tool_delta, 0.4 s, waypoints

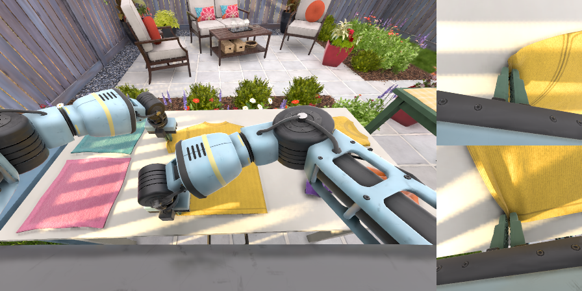R -135 510 134, 0 100 1, 100 0 3, 6. L -226 509 447, 0 98 18, 100 0 2, 5. Base. Head 0 52. Camera 1304, 0 78 62, 100 0 0

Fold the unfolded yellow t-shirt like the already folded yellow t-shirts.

R501502499500500500502 L501505497500500500495 B500500500 E501500
